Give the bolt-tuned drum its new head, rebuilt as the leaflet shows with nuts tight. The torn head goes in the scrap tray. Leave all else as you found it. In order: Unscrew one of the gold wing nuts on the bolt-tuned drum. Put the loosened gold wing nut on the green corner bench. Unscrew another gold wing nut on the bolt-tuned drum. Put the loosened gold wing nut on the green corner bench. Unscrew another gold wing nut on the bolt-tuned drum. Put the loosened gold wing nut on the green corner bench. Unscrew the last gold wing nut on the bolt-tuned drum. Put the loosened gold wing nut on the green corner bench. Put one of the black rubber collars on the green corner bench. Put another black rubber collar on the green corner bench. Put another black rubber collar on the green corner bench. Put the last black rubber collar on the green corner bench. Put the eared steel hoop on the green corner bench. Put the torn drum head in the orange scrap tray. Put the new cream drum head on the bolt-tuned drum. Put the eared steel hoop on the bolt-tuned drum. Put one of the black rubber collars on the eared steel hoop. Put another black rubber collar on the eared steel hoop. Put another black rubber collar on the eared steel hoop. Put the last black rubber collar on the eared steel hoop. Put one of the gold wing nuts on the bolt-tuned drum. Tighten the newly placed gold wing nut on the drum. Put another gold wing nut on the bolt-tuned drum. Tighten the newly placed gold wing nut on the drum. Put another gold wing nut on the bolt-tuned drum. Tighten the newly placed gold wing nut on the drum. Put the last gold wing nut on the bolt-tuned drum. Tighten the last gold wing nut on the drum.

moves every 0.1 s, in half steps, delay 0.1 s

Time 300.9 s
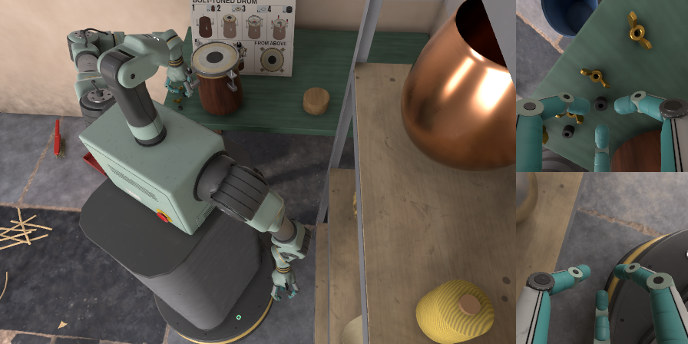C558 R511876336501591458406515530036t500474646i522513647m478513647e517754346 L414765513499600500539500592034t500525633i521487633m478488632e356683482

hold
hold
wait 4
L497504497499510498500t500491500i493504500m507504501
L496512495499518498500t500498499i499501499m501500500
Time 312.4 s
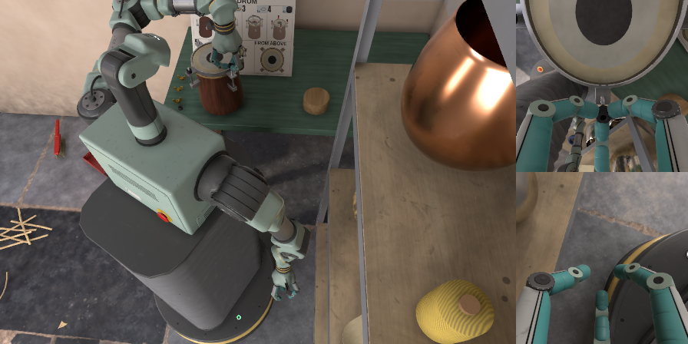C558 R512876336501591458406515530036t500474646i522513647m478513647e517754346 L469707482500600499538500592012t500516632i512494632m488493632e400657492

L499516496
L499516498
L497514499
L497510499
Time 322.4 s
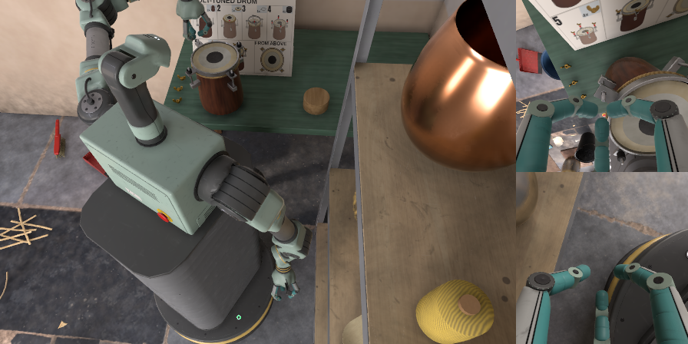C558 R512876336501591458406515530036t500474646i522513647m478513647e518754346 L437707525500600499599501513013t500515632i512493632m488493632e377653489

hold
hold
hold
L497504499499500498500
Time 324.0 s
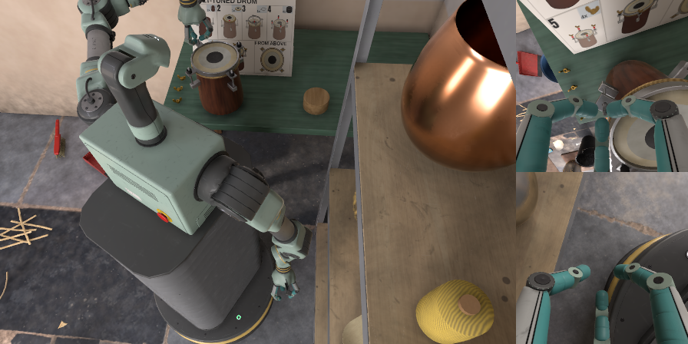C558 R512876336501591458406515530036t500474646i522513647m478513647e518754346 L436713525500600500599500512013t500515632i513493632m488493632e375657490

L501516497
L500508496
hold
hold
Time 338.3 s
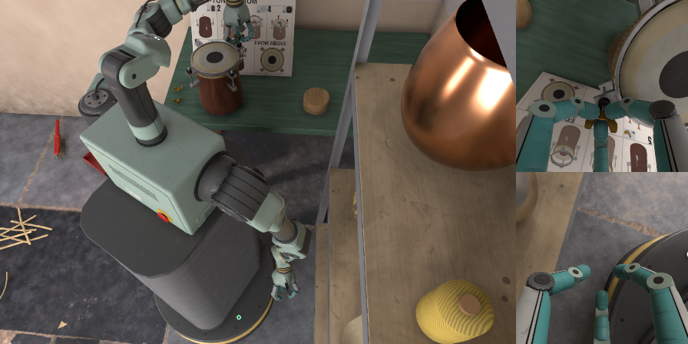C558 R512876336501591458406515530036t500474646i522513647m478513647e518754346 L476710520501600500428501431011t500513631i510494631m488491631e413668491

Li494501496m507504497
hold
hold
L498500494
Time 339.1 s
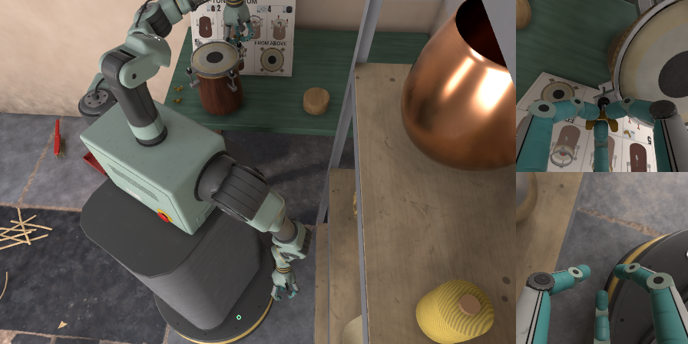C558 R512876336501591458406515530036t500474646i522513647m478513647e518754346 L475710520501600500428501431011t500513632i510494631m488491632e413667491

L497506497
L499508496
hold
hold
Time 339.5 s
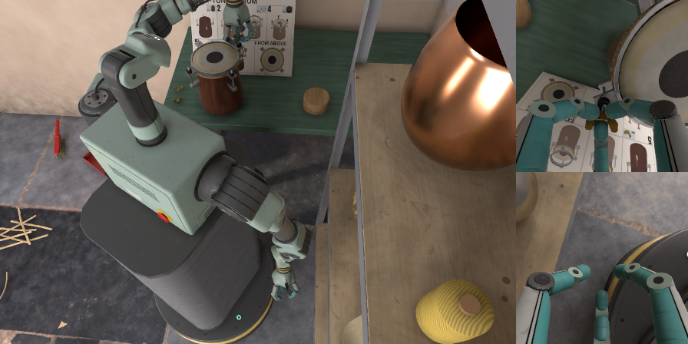C558 R512876336501591458406515530036t500474646i522513647m478513647e518754346 L475710520501600500428501431011t500513632i510494631m488492631e413668491

L496502495
L496496495
L497496497
L496498500
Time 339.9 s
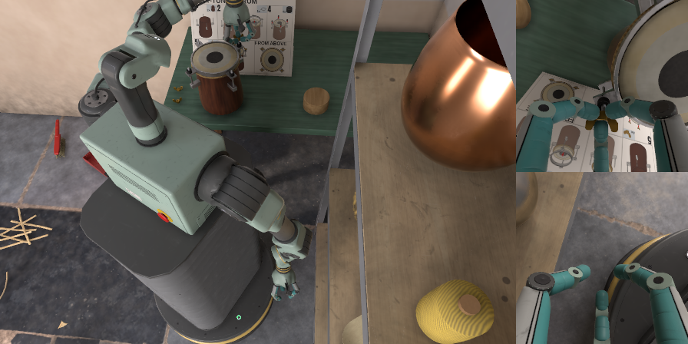C558 R512876336501591458406515530036t500474646i522513647m478513647e518754346 L475710520501600500428500431011t500513632i510494631m488492632e413667491

L496502500
L496506500
L497506499
hold
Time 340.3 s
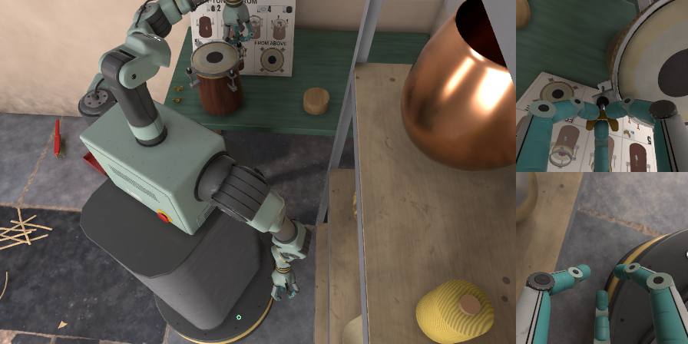C558 R512876336501591458406515530036t500474646i522513647m478513647e518754346 L475710520501600500428501431011t500514632i510494631m488492632e412668491

hold
hold
Li495501497
L499498496t500498499i494501496m509504494
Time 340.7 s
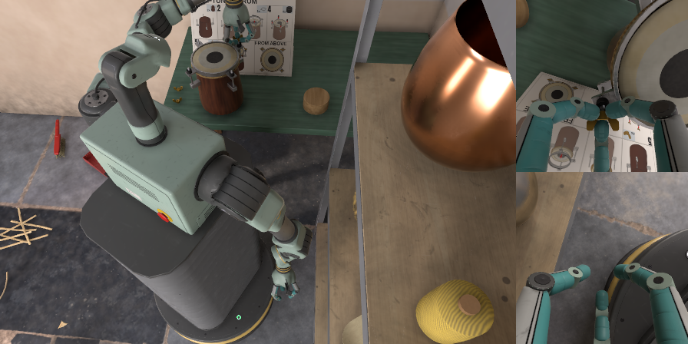C558 R512876336501591458406515530036t500474646i522513647m478513647e518754346 L475711520501600500428500431011t500514632i510494631m488492632e412668491

L499500496500508500500t500497498i492502495m510505493
L499502496500522500500
L500500496501560502500
L500500494500598500500m510505494
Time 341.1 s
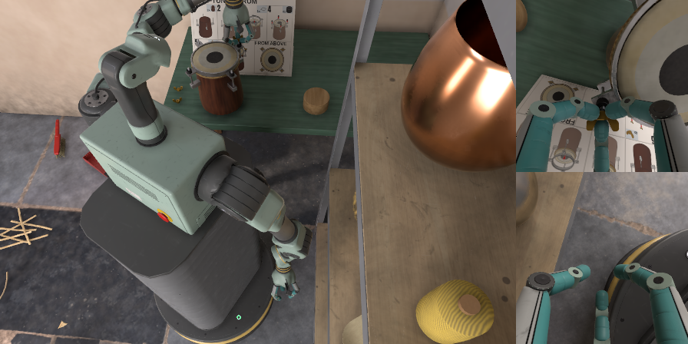C558 R512876336501591458406515530036t500474646i522513647m478513647e518754346 L475711520501600500420500440011t500513631i510493631m488492632e412668491

L500500494500628500500
L499500492500638500500t500497498
L499500492500642500500
L498500490500642500500m511504493
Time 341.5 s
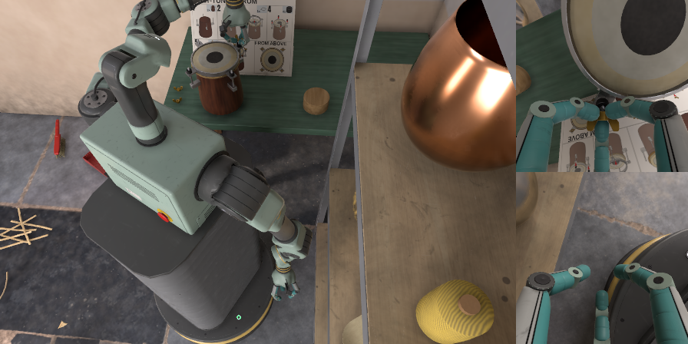C558 R512876336501591458406515530036t500474646i522513647m478513647e518754346 L475711520500600500401500515011t500513631i509493630m487493632e412663491

L497500491500642500500
L497500491500640500500
L495500491500640500500
L493500492500642500500
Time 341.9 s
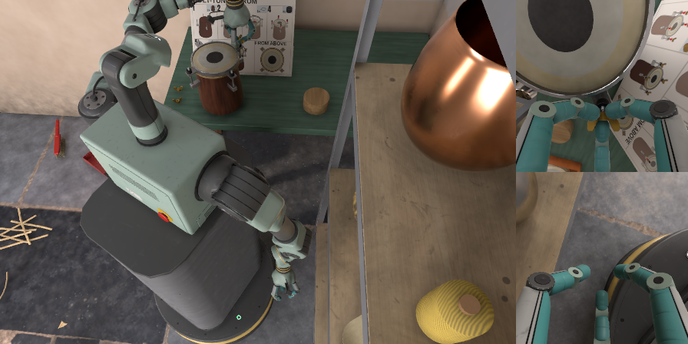C558 R512876336501591458406515530036t500474646i522513647m478513647e518754346 L475711519500600500445500584010t500514631i510494630m487493632e411659491

L493500492500642500500
L492500495500642500500
L492500495500640500500t500495498i492502495m512504493
L492500496500640500500m513504492
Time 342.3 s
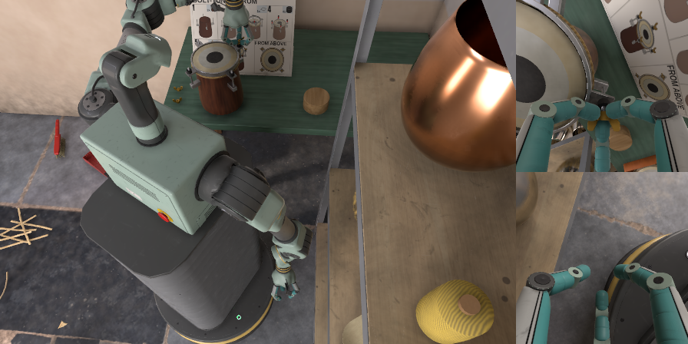C558 R512876336501591458406515530036t500474646i522513647m478513647e518754346 L475711519500600500527500596010t500514632i510494630m487493631e410656490

L492500496501640502500i491503494
L493500498501642502500
L493500498500642500500i492502495m512503493e504492499
L494500500500642500500
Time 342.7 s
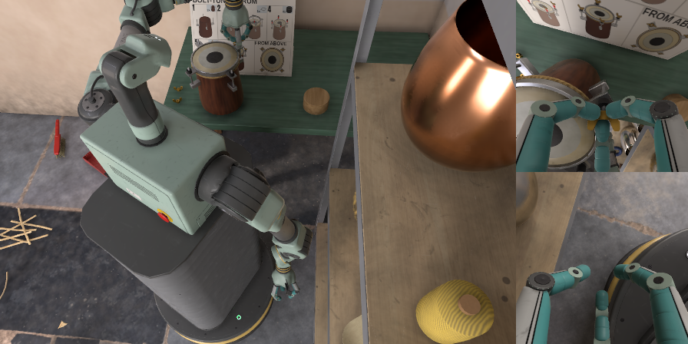C558 R512876336501591458406515530036t500474646i522513647m478513647e518754346 L474711519499600500590500544010t500514632i510495631m488494632e410653490

L494500502500640500500
L494502502500640500500t500496498i492502495m511503493
L496502501500640500500m511502493
L496502501500642500500i493501496m510502494
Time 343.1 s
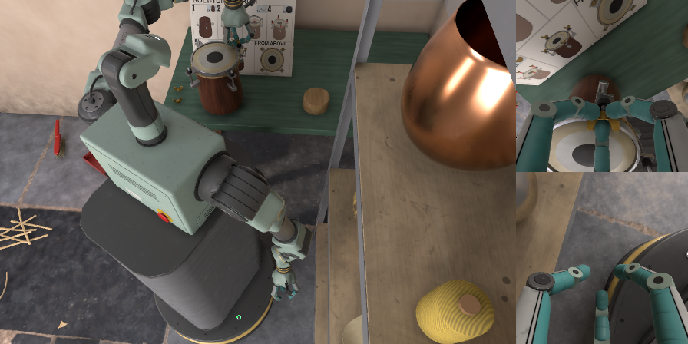C558 R512876336501591458406515530036t500474646i522513647m478513647e517754346 L474711520500600500593500462010t500514632i510494631m488493632e410651490

L499500503500642500500t500497499
L501502502500642500500
L500502500500640500500
L502502499500634500500
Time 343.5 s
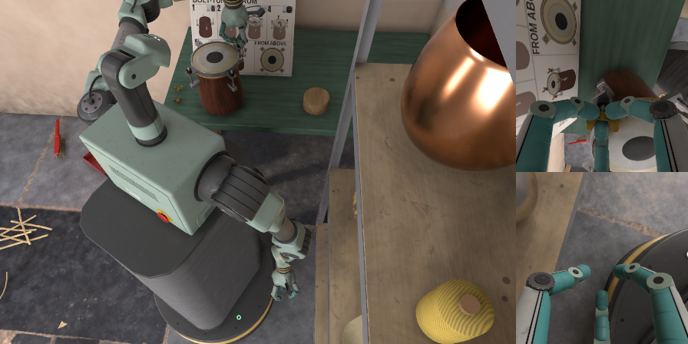C558 R512876336501591458406515530036t500474646i522513647m478513647e517754346 L474711520500600500533500406010t500513631i510494631m488492632e410649489

L499502498500594500500
L499500498500550500500
hold
hold
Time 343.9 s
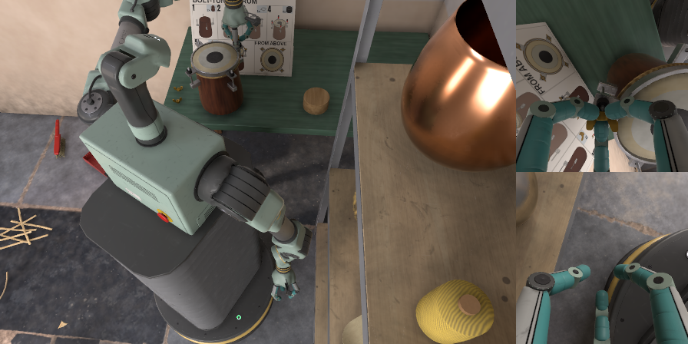C558 R512876336501591458406515530036t500474646i522513647m478513647e517754346 L474711520501600500492500400010t500513631i510493631m488492632e411648489

Lt500499499
Li495502497m507502495
L499502496500498500500t500499500i498501499m503501499
L500502496500494500500t500501500i501500500m499500500
L500500494500492500500t500502500i502499500m498499500
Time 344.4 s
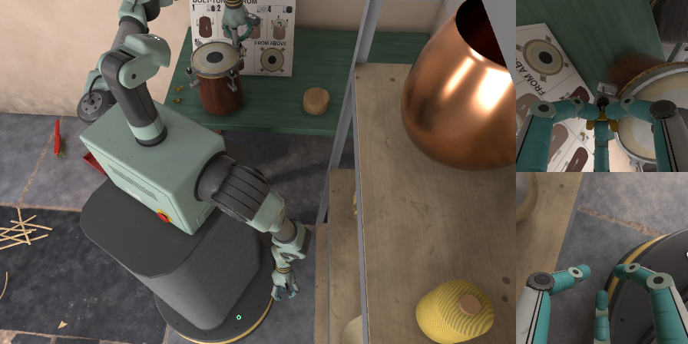C558 R512876336501591458406515530036t500474646i522513647m478513647e517754346 L474711520501600500492500400010t500513631i510493631m488492632e411648489

L502500493500484500500t500504500i504498500m497498500
L502500493500448500500t500505500i504498500m496498500
L500498496500406500500t500512502i512494501m489494500
L500498496500374500500t500513501i512493501m486493500e503518503
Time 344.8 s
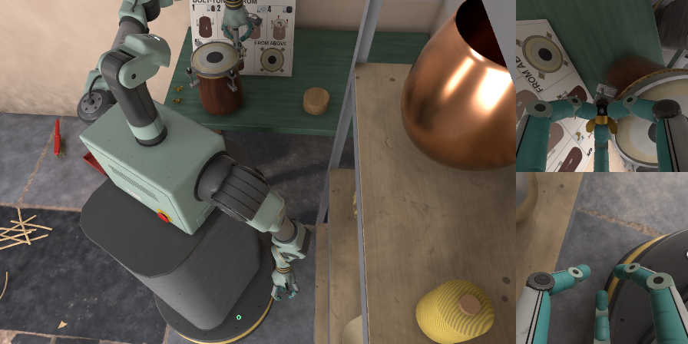C558 R512876336501591458406515530036t500474646i522513647m478513647e517754346 L475712520500600500511500401019t500518631i514491631m484490632e411649489

L499496498500364500500t500510501i510495501
L499498498500362500500i505497501m496498501
L497498499500362500500
L497498499501362502500
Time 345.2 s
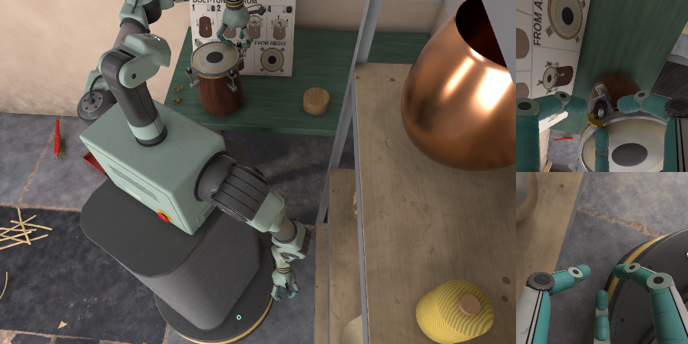C558 R512876336501591458406515530036t500474646i522513647m478513647e517754346 L475712520500600500579500439044t500530632i525485632m472484632e411651490

L497498497500362500500m501501500
L499496498500362500500i501500500
L499498498500362500500
L499496498500362500500
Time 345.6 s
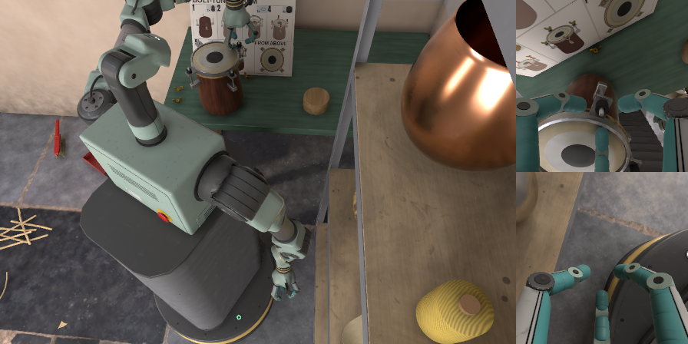C558 R512876336501591458406515530036t500474646i522513647m478513647e517754346 L475712520500600500598500518044t500530633i525485632m473485633e411653490

L499498496501362502500
L499498496501362502500e504520500
L499498496500362500500
L499498498500362500500
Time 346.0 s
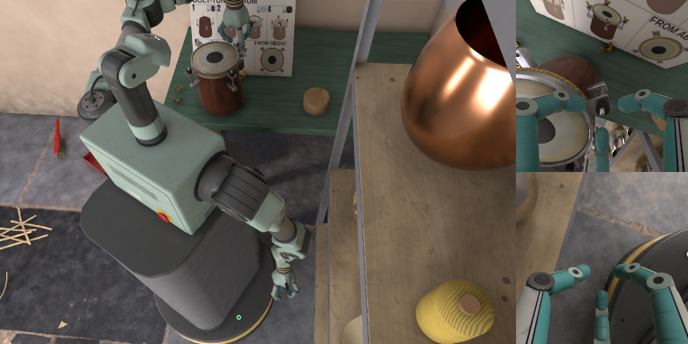C558 R512876336501591458406515530036t500474646i522513647m478513647e517754346 L475712520499600500553501585044t500530633i526485632m473485633e411656490

L499496498500362500500
L499498498500362500500
L499496498500362500500
L497498497500362500500
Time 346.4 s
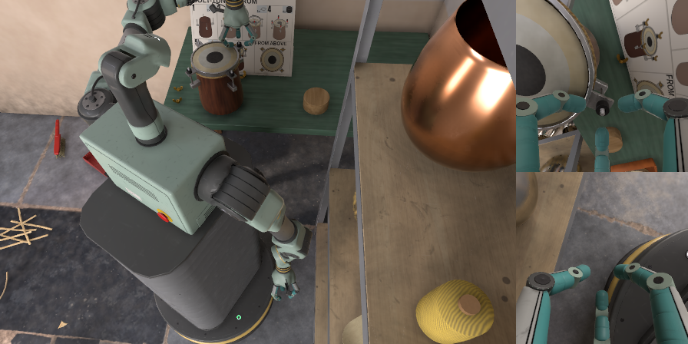C558 R512876336501591458406515530036t500474646i522513647m478513647e517754346 L475712520500600500473500596044t500530633i526485632m473485633e411658491

L499498498500362500500e511526502
L499498498500362500500
L499498498500362500500
L499496496500362500500
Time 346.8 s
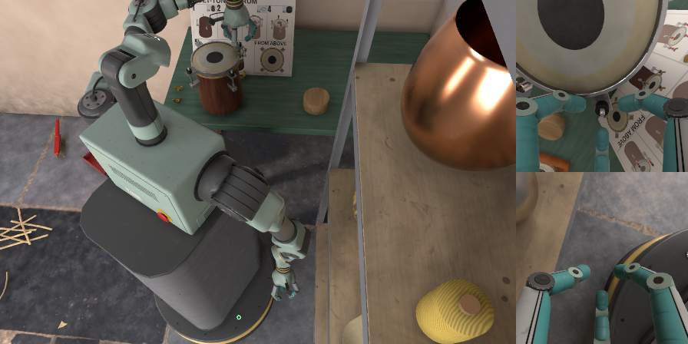C558 R512876336501591458406515530036t500474646i522513647m478513647e517754346 L475712520500600499410501544044t500530633i526485632m473485633e411663491

L497498497500370500500
L499498496500408500500
hold
L499496498
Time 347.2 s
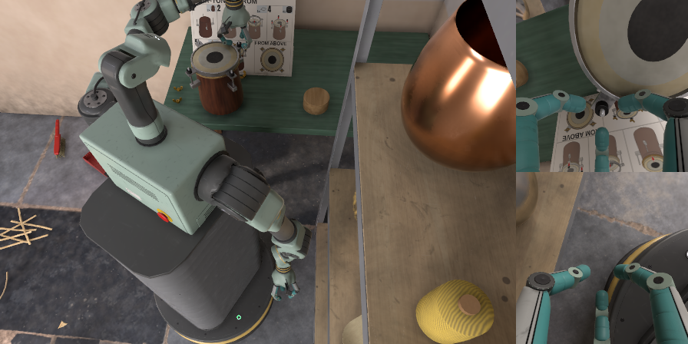C558 R512876336501591458406515530036t500474646i522513647m478513647e517754346 L475712520501600500403500477044t500530633i526485632m473485633e411665491

hold
hold
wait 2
L497498499
hold
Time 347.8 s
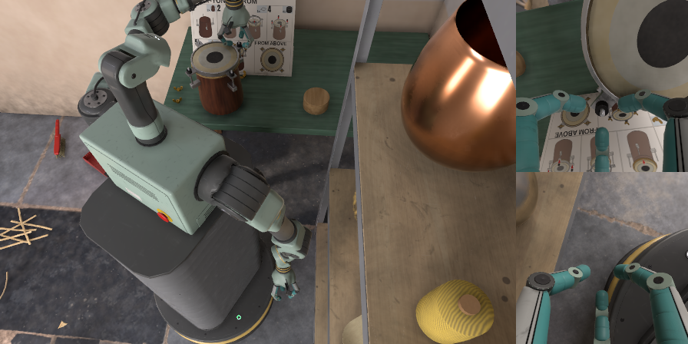C558 R512876336501591458406515530036t500474646i522513647m478513647e517754346 L475712520500600500403500475044t500530633i526485632m473485633e411665491

hold
L497494499500496500500t500491500i493504500m508504500
L498492501500492500500t500487500i490506500m511506500
L498490501500488500500t500488500i490506500m511506500
L499494498500496500500t500491500i490506500m510506500
L499496498500540500500t500502499i498501499m502502498
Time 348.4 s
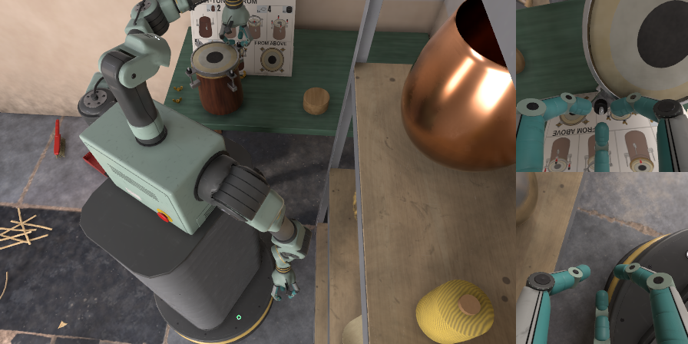C558 R512876336501591458406515530036t500474646i522513647m478513647e517754346 L475711520500600500405500470021t500517633i517491633m484490633e411665491

L499498498500590500500t500498497i494504496m507504495
L499498498500628500500t500498500i498501500m502501500
L500498496500640500500t500497501
L500496496502642499500t500500502i501499502m498499502
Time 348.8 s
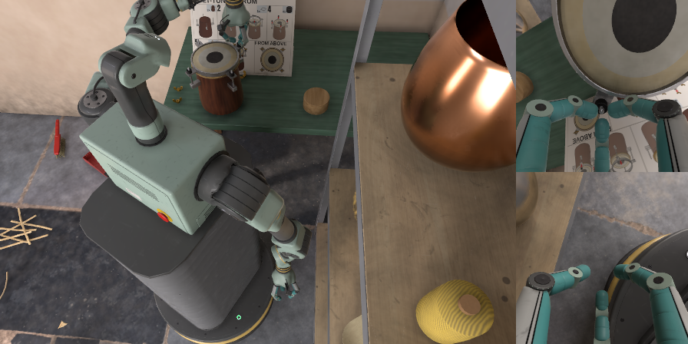C558 R512876336501591458406515530036t500474646i522513647m478513647e517754346 L475711520500600499402500522011t500515631i512493631m489494631e411661491

L500496496502642499500t500497498i495503497m505503497
L499496496500642500500t500499500i499500500m501500500
L499498496500644500500t500497499i496502498m504502498e506488498
L499498496500644500500t500500501i502499502m498499502
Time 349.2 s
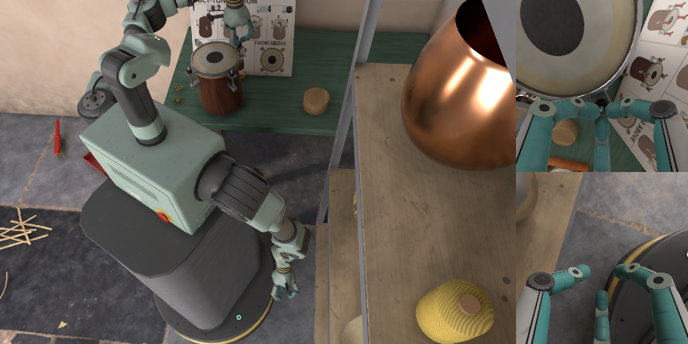C558 R512876336501591458406515530036t500474646i522513647m478513647e517754346 L475711520500600500453500588008t500513632i510494631m490494631e411658491

L499498496500644500500
L497498497500642500500t500501501
L496496495500642500500
L496498495500642500500
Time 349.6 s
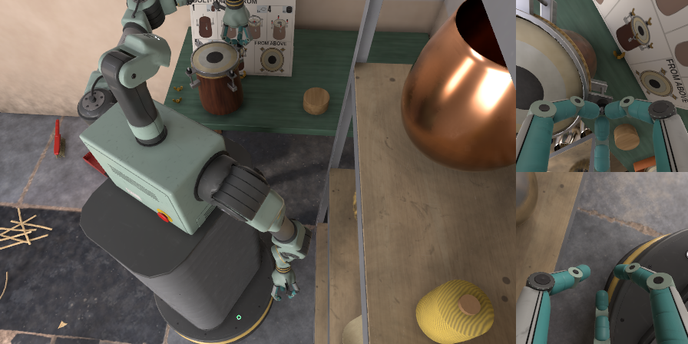C558 R512876336501591458406515530036t500474646i522513647m478513647e517754346 L475711520500600500537500593010t500513632i511494632m489494632e411655490

L497498497500642500500
L497498497500642500500
L497496499499642498500
L497496497500644500500
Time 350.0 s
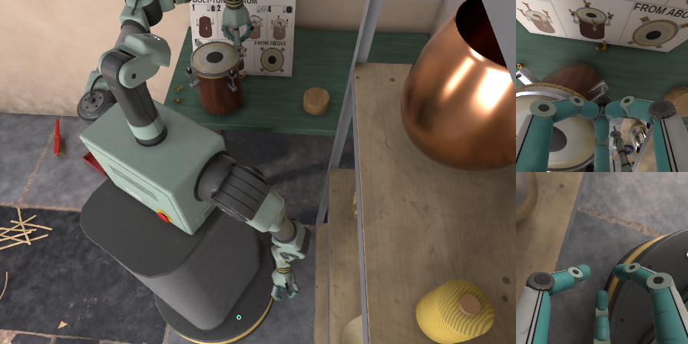C558 R512876336501591458406515530036t500474646i522513647m478513647e517754346 L475711519499600500594500533010t500513632i511494633m489494633e410652490

L497496499500644500500
L497498499500644500500
L497498499500642500500
L497498499500642500500
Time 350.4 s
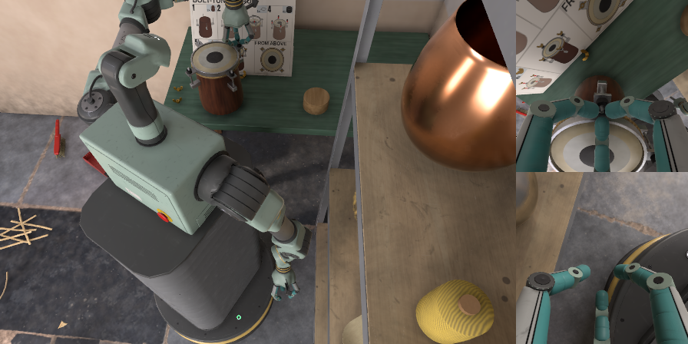C558 R512876336501591458406515530036t500474646i522513647m478513647e517754346 L474711520500600500586500450010t500513632i511494633m489494633e410650489

L498498501500642500500
L498498501500642500500
L498496501499634498500
L497496499500596500500
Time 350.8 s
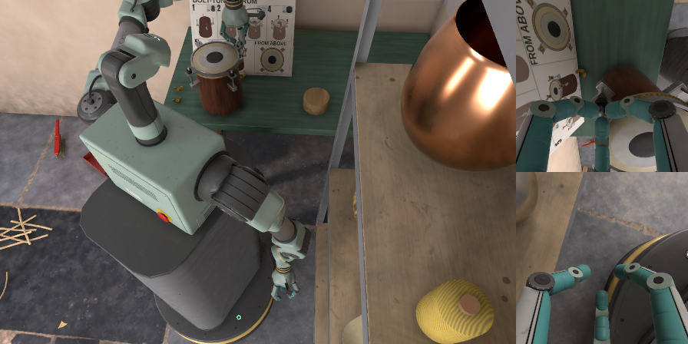C558 R512876336501591458406515530036t500474646i522513647m478513647e517754346 L474711520500600500519500402010t500513632i511494633m489494633e411648489

hold
L499498498500514500500
hold
hold
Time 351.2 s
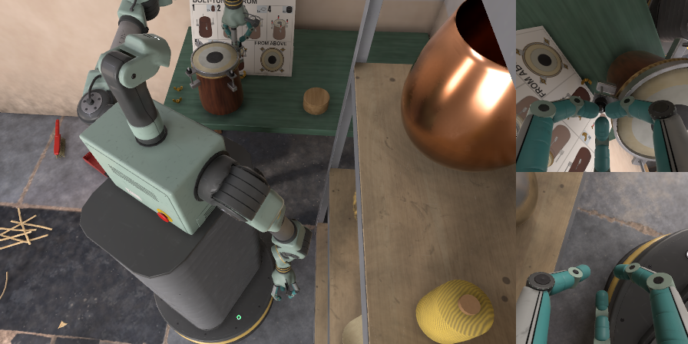C558 R512876336501591458406515530036t500474646i522513647m478513647e517754346 L474711520500600500487500401010t500513632i511494633m489494633e411647489

Lt500504500i504498500m496498500
Lt500512501i510494500m489494500
Lm490494500
L497496497t500507500
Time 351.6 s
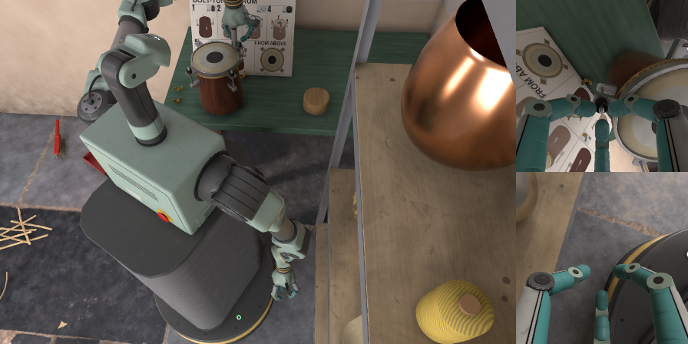C558 R512876336501591458406515530036t500474646i522513647m478513647e517754346 L474711520500600500487500401028t500523633i519489632m481489633e411647489

hold
hold
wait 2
L499494498
L499472498500498500500
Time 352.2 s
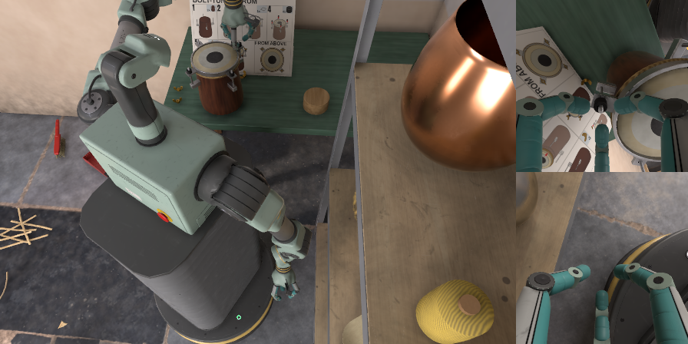C558 R512876336501591458406515530036t500474646i522513647m478513647e517754346 L474711520500600500487500401033t500525633i521488633m478487633e410647489

L497450497500490500500
L478432493500452500500e485472495
L457432486500410500500e461474499
L431446481500378500500e431482504
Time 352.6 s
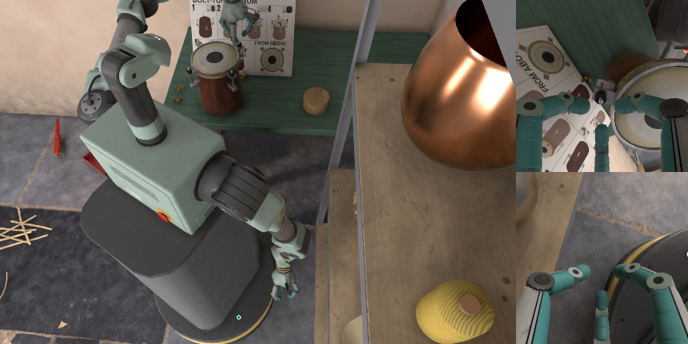C558 R512876336501591458406515530036t500474646i522513647m478513647e517754346 L473703520500600500502500400033t500525633i521488633m478487633e407643488

L418462475500370500500e416488503
L409478474500368500500e408500504
L407484473500366500500
L407486473498366501500
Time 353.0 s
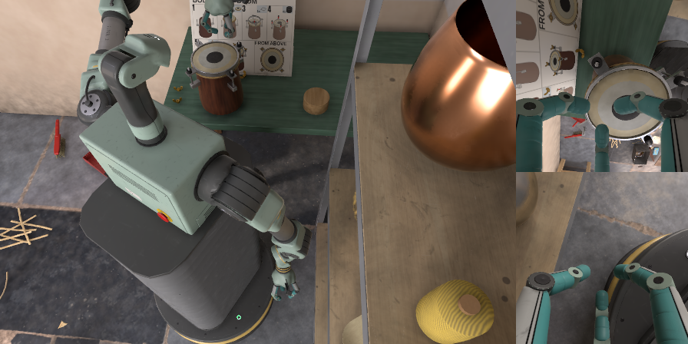C558 R512876336501591458406515530036t500474646i522513647m478513647e517754346 L459697516501600501572500430033t500525633i521488633m478487633e391642488

L407486473498366501500
L407486474498366501500
L407486473500366500500
L407486473500366500500
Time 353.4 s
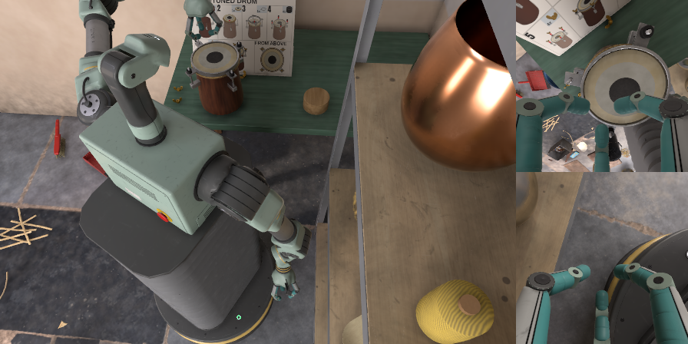C558 R512876336501591458406515530036t500474646i522513647m478513647e517754346 L442695512500600500600500504033t500525633i521488633m478487633e374644487

L407488473500366500500
L407488473498366501500
L409490474498368501500
L411496473498370501500
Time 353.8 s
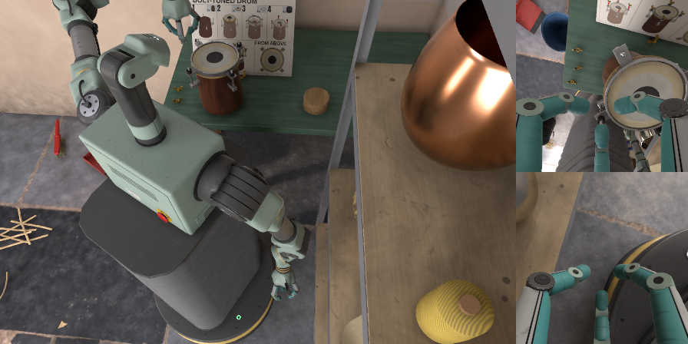C558 R511876336501591458406515530036t500474646i522513647m478513647e517754346 L426693507501600500566499575033t500525633i521488633m478487633e359648482

L418506475499374503500
L436520481499392503500
L459528487499414503500
L482522492500448500500
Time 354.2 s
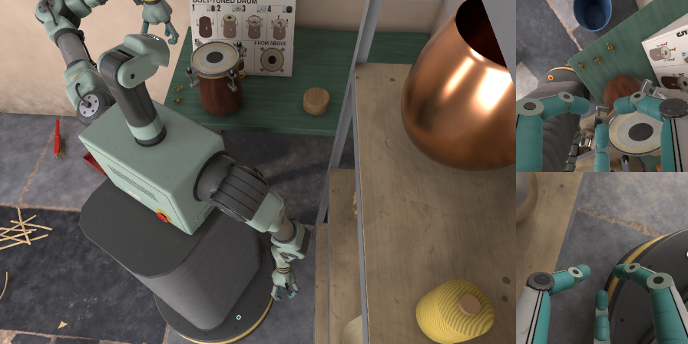C558 R511876336501591458406515530036t500474646i522513647m478513647e517754346 L412695503500600500500500600033t500525633i521488633m478487633e348653478

hold
hold
hold
hold
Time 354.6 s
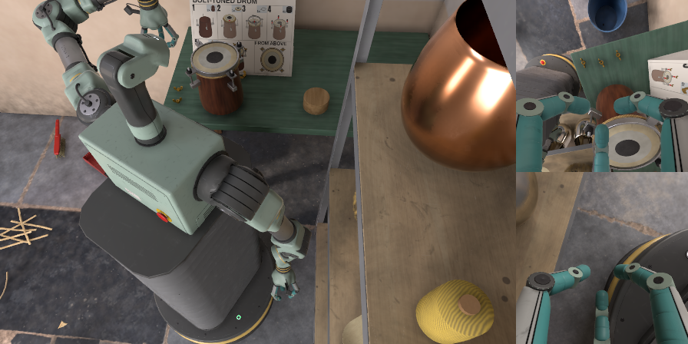C558 R512876336501591458406515530036t500474646i522513647m478513647e517754346 L411698503500600500484500599033t500525633i521488633m478487633e347655478

hold
L479530491503472503500
L460564483507446508500
L440592477510424509500
L438594476512420510500
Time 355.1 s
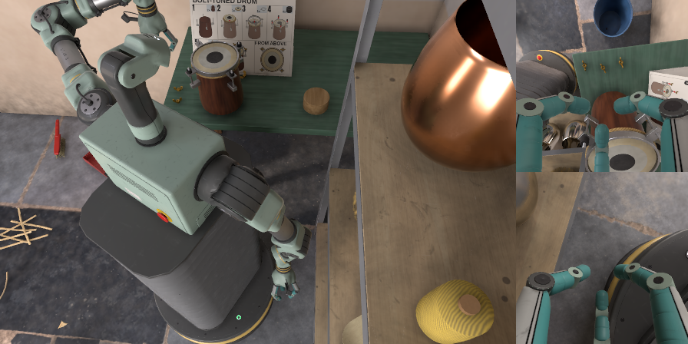C558 R512876336501591458406515530036t500474646i522513647m478513647e517754346 L405707501496600503460496591033t500525633i521488633m478487633e343659475

L439594478512418508500
L442592476512418508500
L443594478510420509500
L442594476510420511500
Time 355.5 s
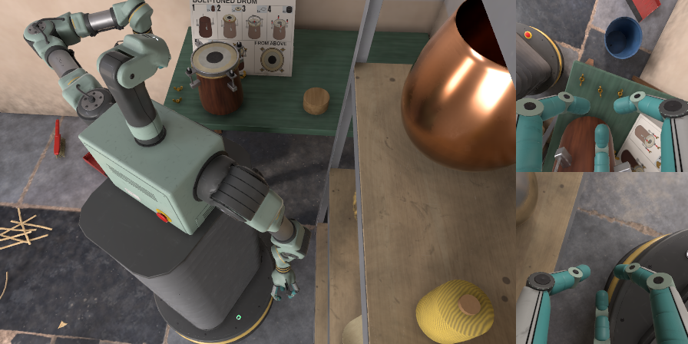C558 R511876336501591458406515530036t500474646i522513647m478513647e517754346 L395724498489599506422488561033t500525633i521488633m478487633e335667470

L440594477510420511500
L439594478512418510500
L439592478512418508500
L443588478512422508500
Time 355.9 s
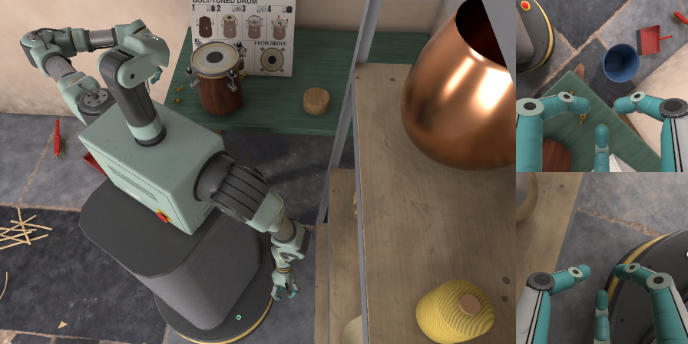C558 R512876336501591458406515530036t500474646i522513647m478513647e517754346 L384741494480598504404479516033t500525633i521488633m478487633e331671466

L462560484508446505500
hold
L497504497
hold
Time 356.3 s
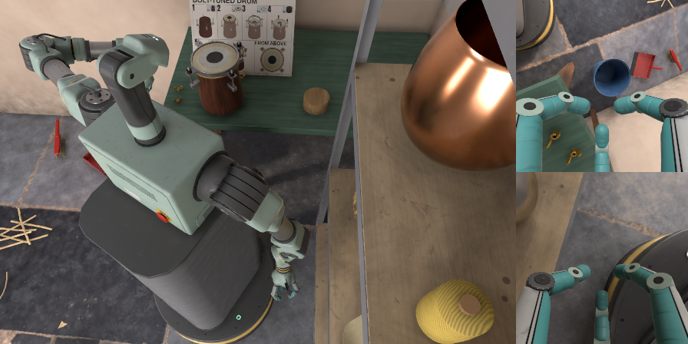C558 R512876336501591458406515530036t500474646i522513647m478513647e517754346 L379749492476597502403477492033t500525633i521488633m478487633e330673465

L499496498500500500500
Lt500501500
Lt500507506i506496506m494497506
L501496497t500522513i521488514m479488514
Lt500542515i534480515m466481515
